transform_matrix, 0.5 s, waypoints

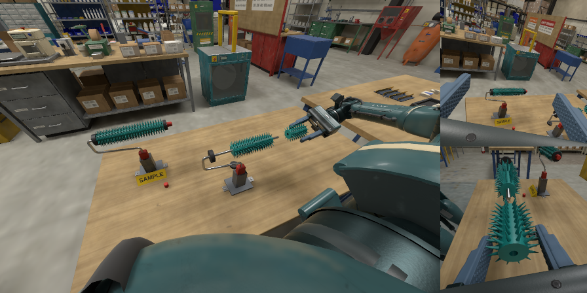R 334 -501 216, 20 93 -32, 96 -13 23, 57. L 206 340 563, 85 -52 -7, -51 -86 4, 110. Base. Head -29 44. Camera 101 -40 554, 63 -35 -69, -49 -87 0
right matrix: -0.177 0.964 0.200 0.334 0.351 -0.128 0.927 -0.501 0.919 0.234 -0.316 0.216; gripper: 0.057
left matrix: 0.079 -0.514 0.854 0.206 -0.004 -0.857 -0.515 0.340 0.997 0.038 -0.070 0.563; gripper: 0.110
base: 0.000 0.000 0.000
head: -0.511 0.765

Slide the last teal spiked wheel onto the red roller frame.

right matrix: -0.177 0.964 0.200 0.344 0.352 -0.128 0.927 -0.420 0.919 0.234 -0.317 0.216; gripper: 0.052
head: -0.508 0.764
